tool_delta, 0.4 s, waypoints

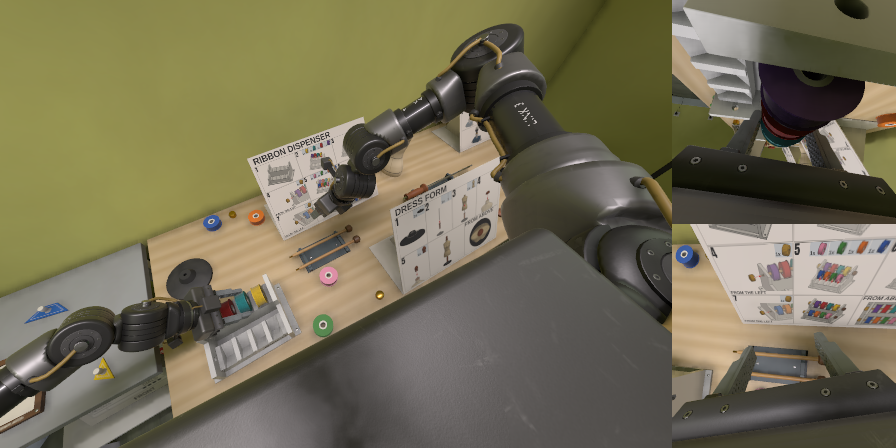R -33 561 446, -36 87 35, 70 -1 72, 78. L -252 639 180, 57 72 40, -50 -9 86, 57. Base. Camera 738, 0 83 56, 100 0 0

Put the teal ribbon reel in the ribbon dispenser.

R500500500 L502500502500500500515 B500500500
